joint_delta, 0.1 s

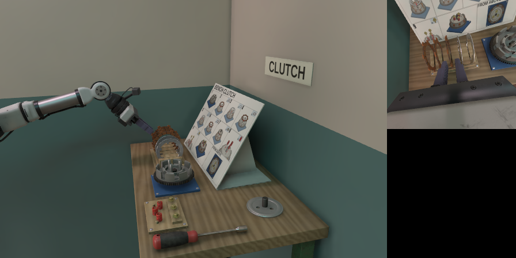R joints -88 92 78 99 78 57 11, 787 266 128, 66 -26 -71, -35 -94 1, 18. Torso joints 569. Base. Camera 345 -682 464, 53 79 -31, 82 -57 -2

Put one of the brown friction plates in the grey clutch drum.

R502499501497501500502500 B500500500
